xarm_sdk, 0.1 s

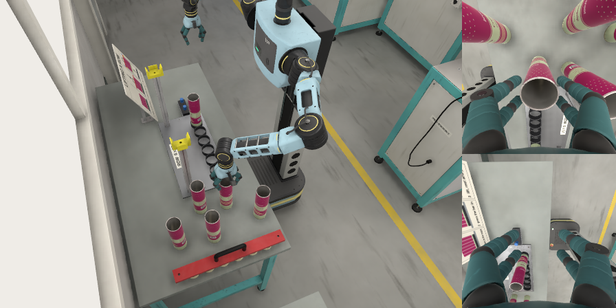R 314 -417 1071, 0 0 -100, -100 0 0, 59, tips 19 -38 131, 19 38 131, -19 38 131, -19 -38 131. L 429 373 938, 0 0 -100, 100 0 0, 53, tips 18 35 131, 19 -34 131, -19 -34 131, -19 34 131. Base. Camera 653 1019 2079, -21 -55 -81, -94 35 0
right.set_servo_cartesian([313.5, -416.6, 1071.5, 180.0, 0.1, -89.9])
right.set_gripper_position(451)
right.move_thumb(18.6, -37.7, 131.1)
right.move_index(18.6, 37.8, 131.3)
right.move_middle(-18.6, 37.8, 131.3)
right.move_ring(-18.6, -37.9, 131.3)
left.set_servo_cartesian([429.3, 373.0, 938.0, 179.9, 0.1, 90.3])
left.set_gripper_position(401)
left.move_thumb(18.2, 34.7, 131.3)
left.move_index(18.6, -34.2, 130.8)
left.move_middle(-18.6, -34.4, 130.8)
left.move_ring(-18.6, 34.3, 131.1)
base.move(0.0, 0.0, 0.0)

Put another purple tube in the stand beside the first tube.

right.set_servo_cartesian([313.5, -416.5, 1071.5, 179.9, 0.1, -89.9])
right.set_gripper_position(454)
right.move_thumb(18.6, -37.6, 131.1)
right.move_ring(-18.6, -38.3, 130.8)
left.set_servo_cartesian([429.4, 372.8, 919.8, 179.7, 0.1, 90.3])
left.set_gripper_position(379)
left.move_thumb(18.3, 33.4, 131.2)
left.move_index(18.6, -33.5, 130.8)
left.move_middle(-18.6, -33.8, 130.9)
left.move_ring(-18.6, 33.6, 131.1)
base.move(-0.1, 0.0, 0.0)
